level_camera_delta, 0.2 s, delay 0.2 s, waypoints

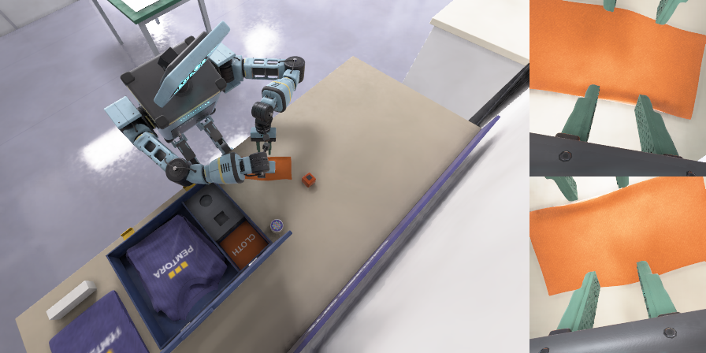R -68 978 522, 1 93 36, 100 1 -5, 41. L -64 977 620, -2 94 -35, -100 -1 5, 39. Base. Camera 1850, -6 89 45, 100 6 0

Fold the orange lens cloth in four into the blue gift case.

R500509500499501499503 L501509500500500500503 B500500500
